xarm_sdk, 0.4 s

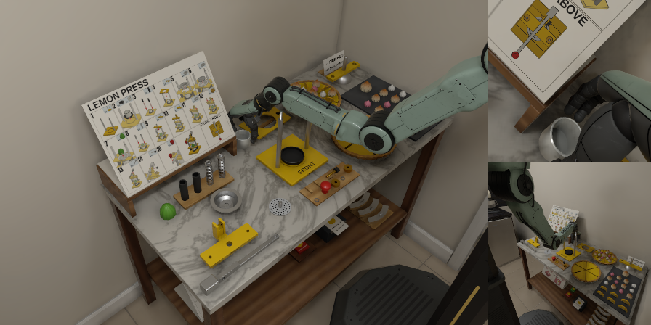R 743 193 49, -1 0 -100, 97 22 0, 71, tips 19 11 149, 31 102 150, 8 101 150, -13 48 80. Base. Camera -173 969 1116, 54 -46 -71, -66 -75 -1
arm.set_servo_cartesian([743.2, 193.2, 48.7, -179.7, -0.2, 102.9])
arm.set_gripper_position(526)
arm.move_thumb(19.3, 11.1, 148.9)
arm.move_index(30.8, 101.6, 150.1)
arm.move_middle(8.2, 101.3, 149.8)
arm.move_ring(-13.3, 48.4, 79.7)
base.move(0.0, 0.0, 0.0)

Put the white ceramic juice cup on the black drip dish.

arm.set_servo_cartesian([742.7, 192.5, 39.5, -179.9, -0.1, 102.9])
arm.set_gripper_position(516)
arm.move_thumb(19.3, 12.1, 148.9)
arm.move_index(30.8, 100.6, 150.1)
arm.move_middle(8.2, 99.3, 149.7)
arm.move_ring(-13.2, 48.6, 80.3)
